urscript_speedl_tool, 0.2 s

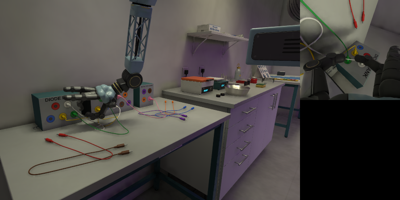R -304 258 797, -80 56 -22, -44 -79 -43, 24, tips 0 -25 158, 30 117 164, 0 23 160, -30 124 157. Camera 330, 0 24 97, 100 -2 0

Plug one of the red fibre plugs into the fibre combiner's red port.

speedl(in_tool([0.078, 0.081, -0.013, 0.27, 0.22, -0.30]), a=5)
rq_move(216)
set_thumb([0.000, 0.000, 0.000])
set_index([0.000, 0.008, -0.006])
set_middle([0.000, 0.000, 0.000])
set_ring([0.000, 0.000, 0.000])
